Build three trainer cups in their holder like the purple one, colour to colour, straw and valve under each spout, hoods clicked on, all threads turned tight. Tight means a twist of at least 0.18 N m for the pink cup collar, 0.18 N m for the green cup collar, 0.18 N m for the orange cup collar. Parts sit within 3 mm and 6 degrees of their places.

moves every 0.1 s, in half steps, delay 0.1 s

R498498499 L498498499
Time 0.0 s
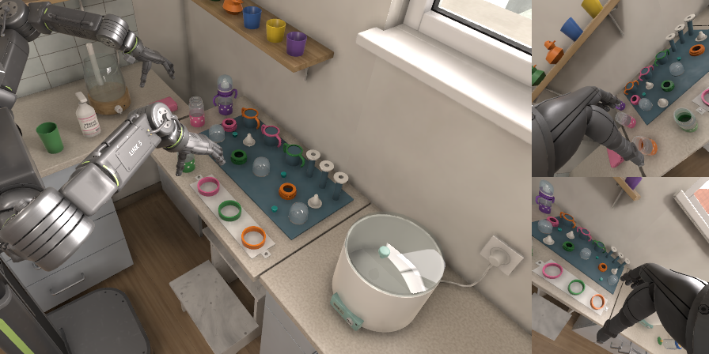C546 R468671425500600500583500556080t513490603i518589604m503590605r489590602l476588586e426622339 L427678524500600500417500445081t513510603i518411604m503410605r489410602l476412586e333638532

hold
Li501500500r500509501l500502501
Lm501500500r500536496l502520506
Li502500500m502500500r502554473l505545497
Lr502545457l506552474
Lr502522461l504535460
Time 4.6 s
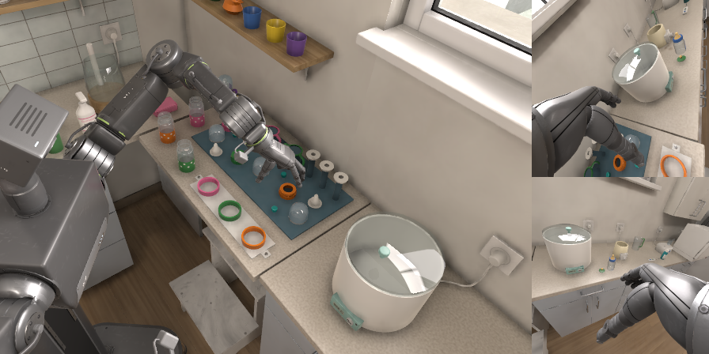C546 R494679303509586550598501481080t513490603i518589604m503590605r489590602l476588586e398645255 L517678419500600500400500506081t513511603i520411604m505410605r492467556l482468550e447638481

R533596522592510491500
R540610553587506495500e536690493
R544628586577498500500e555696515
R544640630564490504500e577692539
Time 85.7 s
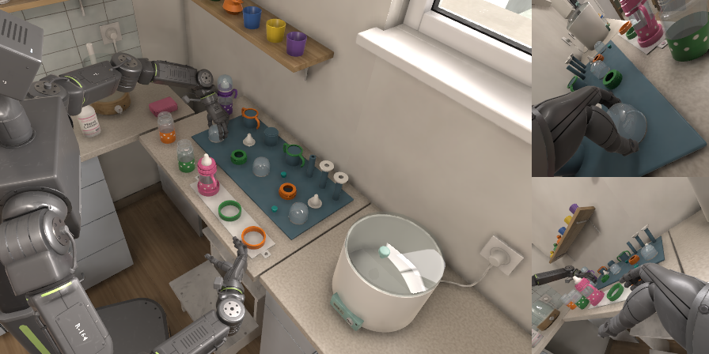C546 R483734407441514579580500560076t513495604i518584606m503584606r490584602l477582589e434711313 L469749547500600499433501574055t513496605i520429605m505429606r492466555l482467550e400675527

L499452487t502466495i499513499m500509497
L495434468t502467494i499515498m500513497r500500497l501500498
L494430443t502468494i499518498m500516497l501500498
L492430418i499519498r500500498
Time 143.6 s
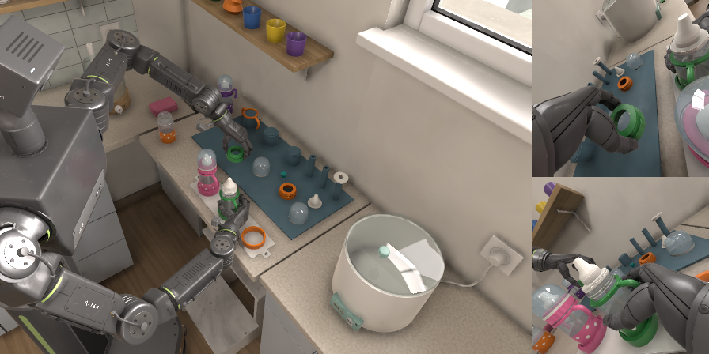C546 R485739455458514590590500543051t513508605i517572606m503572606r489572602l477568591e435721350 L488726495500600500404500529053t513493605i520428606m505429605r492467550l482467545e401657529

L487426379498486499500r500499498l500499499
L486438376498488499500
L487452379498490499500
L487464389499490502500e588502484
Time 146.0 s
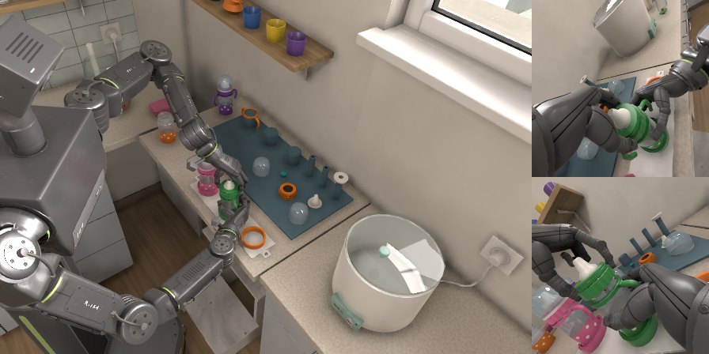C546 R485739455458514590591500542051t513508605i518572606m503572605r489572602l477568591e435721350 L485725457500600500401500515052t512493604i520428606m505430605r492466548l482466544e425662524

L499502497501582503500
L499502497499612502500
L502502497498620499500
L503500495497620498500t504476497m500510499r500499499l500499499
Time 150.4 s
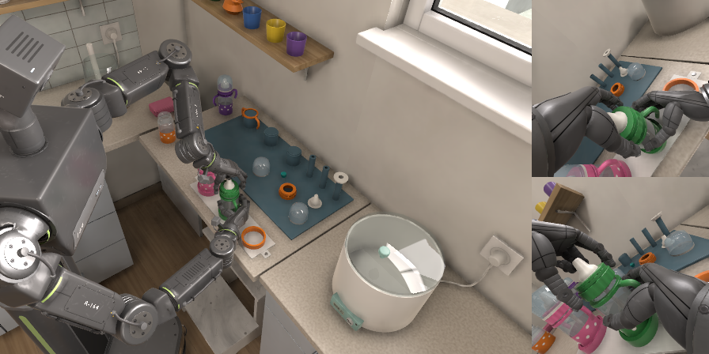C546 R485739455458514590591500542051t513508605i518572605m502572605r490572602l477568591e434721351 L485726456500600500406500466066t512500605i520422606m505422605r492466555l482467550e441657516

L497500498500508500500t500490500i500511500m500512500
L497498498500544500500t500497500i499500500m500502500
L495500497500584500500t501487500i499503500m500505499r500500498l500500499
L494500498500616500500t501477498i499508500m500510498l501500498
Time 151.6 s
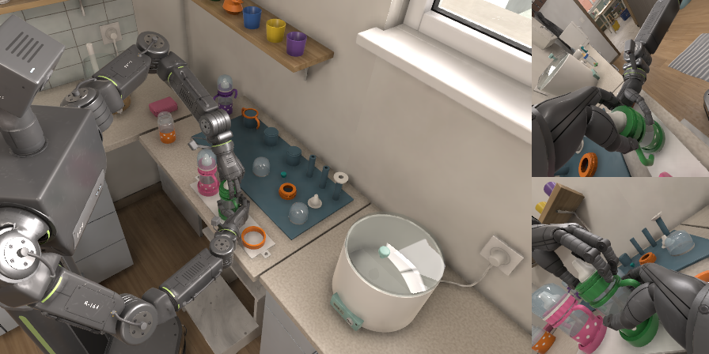C546 R485739455458514590591500542051t513508605i518572605m502572605r490572602l477568591e434721351 L484726456500600501455499589053t513493605i520429606m505427605r492466551l482467545e425655524

L498498499497630501500
L498498499497632501500r500499498l500499499
L498498499499632502500e595498436
L499498497499612502500
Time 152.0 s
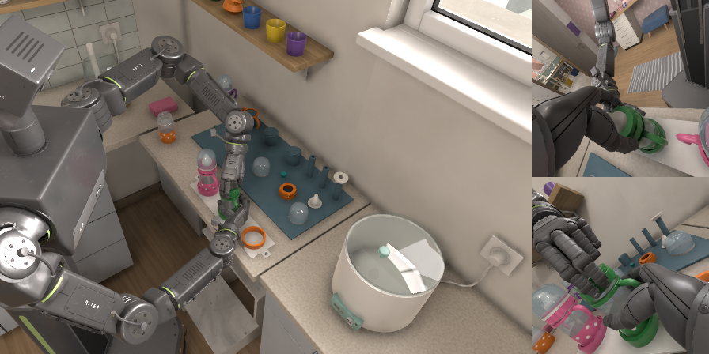C546 R485739455458514590591500542051t513508605i518572605m502572605r490572602l477568591e434721351 L484726457501600500528499596053t513493605i520429606m505427605r492466549l482466544e438656519

L499496497501572503500
Lt499476497i499512499r499499499
Rm501491499r500496500
hold
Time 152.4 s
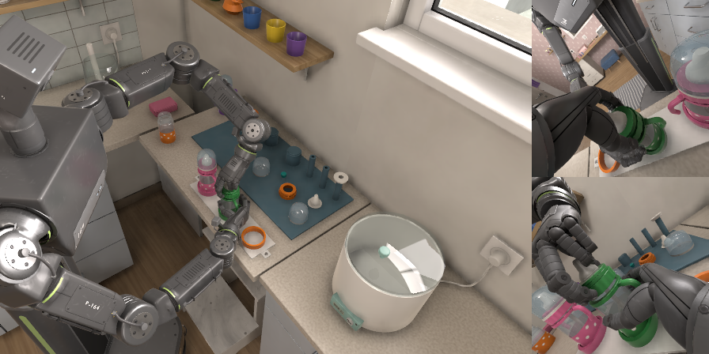C546 R485739455458514590591500542051t513508605i518572605m502572605r490572602l477568591e434721351 L485726456500600500571500571053t513494605i520429606m505428605r492465548l482465543e448655511

hold
hold
L498498496500502500500t500481498i499509499m501511498
L497498498t500493500i500504500m500504500
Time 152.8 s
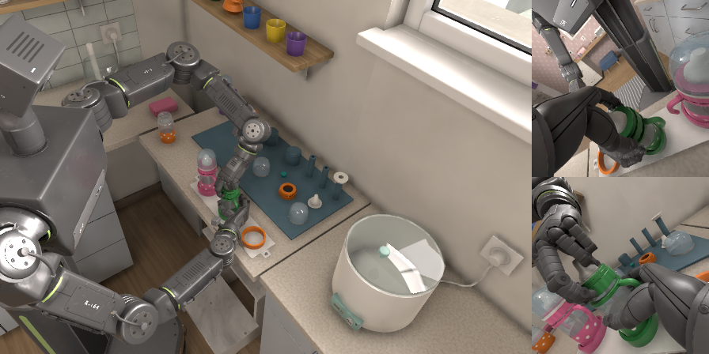C546 R485739455458514590591500542051t513508605i518572605m503572605r490572602l477568591e434721350 L484726457500600500571500570053t513494605i520429606m505428605r491464547l482465543e448655511

Lt500501500i500499500m500499500
L497498498500494500500t500501500
L497498498500458500500t500501500i500498500m500498500
L498498499501416498500t500502500i500498500m500498500
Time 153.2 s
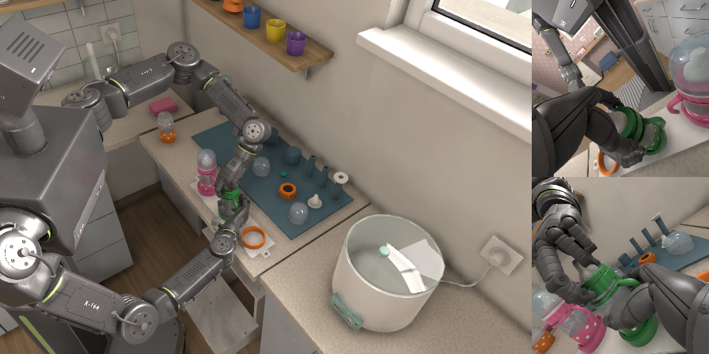C546 R485739455458514590591500542051t513508605i518572605m503572605r490572602l477568591e434721351 L484726456500600500570500571057t513496605i520427606m505426605r491464547l482465543e447656512

L498498499501384498500t500504500i500494500m500495500r500500501l500500501e422500556
Re502498501 L498498499500372500500t500504500i500494500r500500503
L497498498498368499500r500501503l500502505
L498498496498368499500i500499500r500501505l500501503
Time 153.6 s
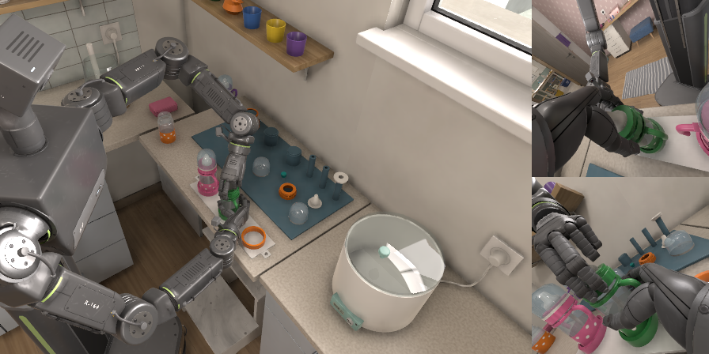C546 R485739455458514590591500542051t513508605i518572605m503572605r490572602l477568591e434720351 L485726457500600501513499599066t512500605i520421606m505421605r491465549l482465544e433656521

L498498496499374497500r500501504
L496498495498380499500r500501504l500500501
L496496495498384499500l500500501
L497496493498386496500r500500502
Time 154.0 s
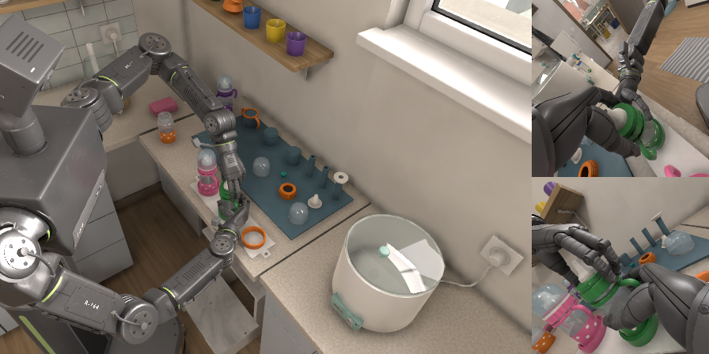C546 R485739455458514590590500543051t513508605i518572605m503572605r490572602l477568591e435721350 L484727457499600502450498587067t512501605i520421606m505421605r491466553l481466547e424656525

L499496494499382497500l501500501
L502496494501376496500l501500501
L503494495501378496500
L503494495502388494500l500500501
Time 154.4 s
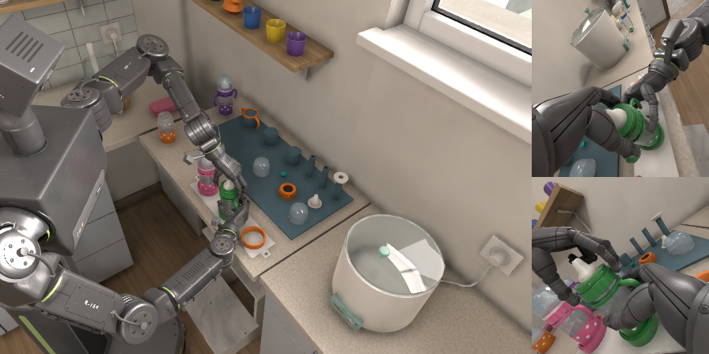C546 R485739455458514590591500543051t513508605i518572605m503572605r490572602l477568591e435721351 L484727456498600500403498526067t512501605i520421606m505421605r491466555l482467549e427659524

L502496494501398496500e589500456
L499498497502422497500e582484456
L499498497502452497500
hold
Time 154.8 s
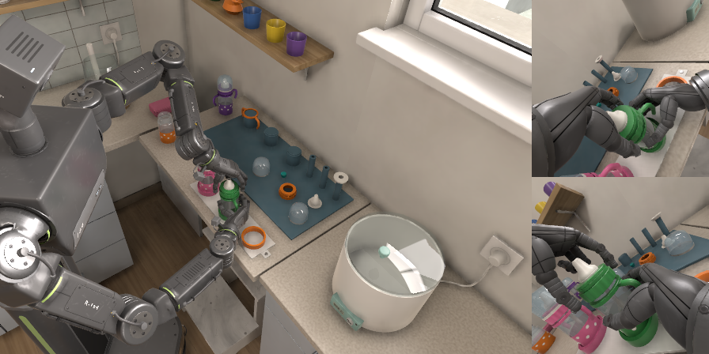C546 R485739455458514590591500543051t513508605i518572605m503572605r490572602l477568591e435721350 L485726456499600499403499474067t512501605i520421606m505421605r491466555l482467549e438659518

hold
L496498499502500501500
hold
hold
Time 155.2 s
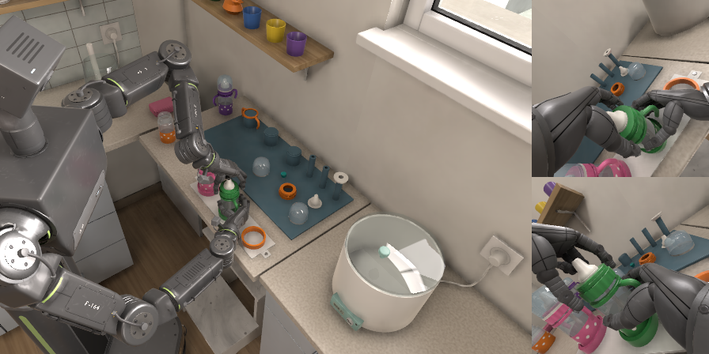C546 R485739455458514590591500543051t513508605i518572605m503572605r490572602l477568591e435721350 L485726456500600500406500466067t512501605i520421606m505421605r491466555l482467549e441657517

hold
Lt500496500i499505500m500505500l501501501
L498498499500502500500t500490500i499510500m500511500
Lt500490500i500511500m500512500
L498498499500508500500t500490500i500510500m500512500
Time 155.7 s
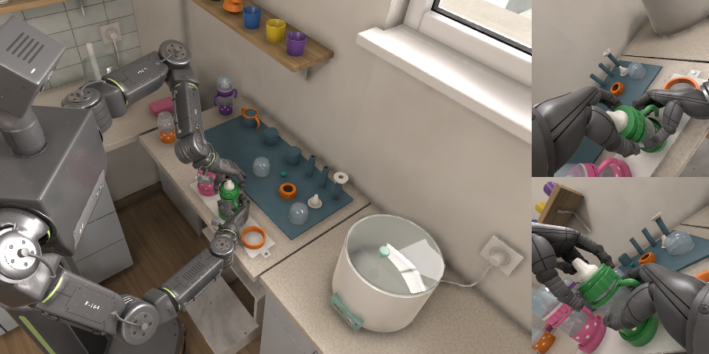C546 R485739455458514590591500542051t513508605i518572605m503572605r490572602l477568591e435721350 L485726456500600500406500466059t512497605i520426606m505425605r491466555l482467550e441657517

L497500498500542500500t500497500i500501500m500502499
L497500498500584500500t501486500i499504500m500505499r500500498l500500498
L494500498500616500500t501477498i499508500m500509498
L494500501498628499500t501475497i499511499m500511498r500500497
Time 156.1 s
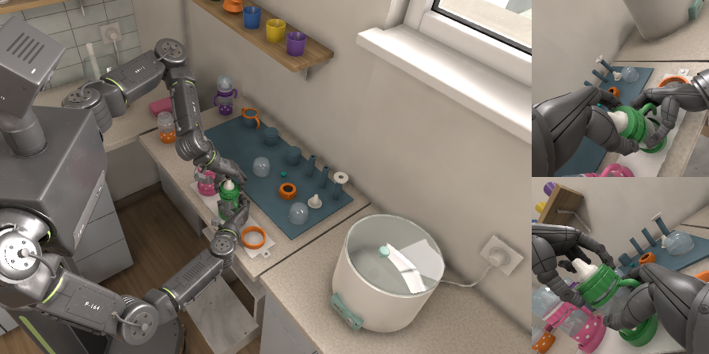C546 R485739455458514590591500542051t513507605i518571605m503572605r490572602l477568591e435721350 L485726456499600500401499486055t513495605i520428606m505428605r492466555l482467550e436657520

L494500501497626501500i499513499m500513498l501500498
L497500501497620501500r500500498
L500498500497616498500m501514497r500500498l501500498
L500498500497612498500r500500498l500500498
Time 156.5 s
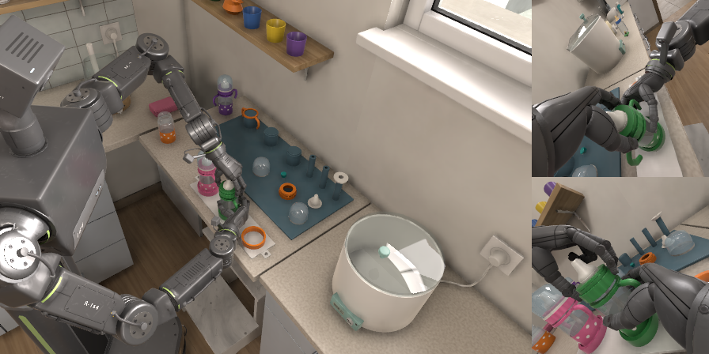C546 R485739455458514590590500543051t513507605i518571605m503572605r490572602l477568591e435721350 L484727456498600501418498557053t513493605i520427605m504427605r492466552l483467547e423657525

L500498500497614498500
L501498498497622501500t500478497r500500498l500500498
L499498497497628501500
L501498496497632501500
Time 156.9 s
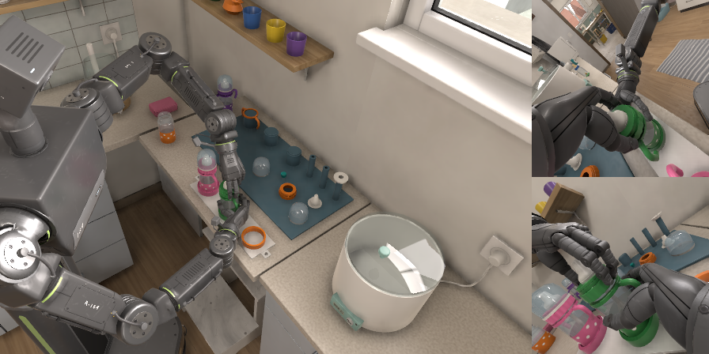C546 R485739455458514590591500542051t513508605i518572605m503572605r490572602l477568591e435721350 L484727457500600501471499596053t513493605i520427606m505427605r492466550l482467545e427656523

L499498497497632501500r500499498l500499499
L498498496499632502500e595500436
L498498496499612502500
L498496496499572502500
